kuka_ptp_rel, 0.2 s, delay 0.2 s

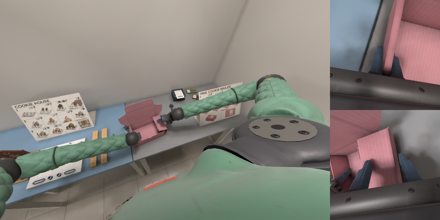R joints 52 68 -96 125 19 -38 98, 575 -260 90, 51 35 -78, -6 -90 -44, 54. L joints 59 29 -108 113 19 -77 99, 583 -16 20, 50 -4 -86, -7 -100 0, 9. Torso joints 923. Base. Head -29 50. Camera 125 -42 828, 56 -31 -77, -49 -87 0

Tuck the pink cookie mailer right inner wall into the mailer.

R: PTP_REL {A1 0.19, A2 -2.87, A3 -0.75, A4 -0.12, A5 -0.67, A6 -7.65, A7 -2.01}
L: GRIP(6.8)
